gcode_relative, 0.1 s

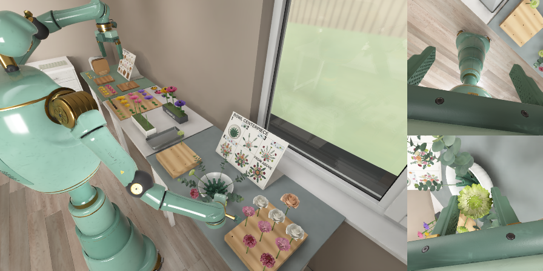R 227 -667 980, 72 14 -68, -67 -13 -73, 46. L 486 68 1493, 0 0 -100, 0 -100 0, 110. Base. Camera -317 -873 1816, 70 37 -61, 44 -90 -3

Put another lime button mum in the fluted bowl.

T1 G91 G1 X0.0 Y0.0 Z0.0 A0.0 B0.0 C0.0 S36.1
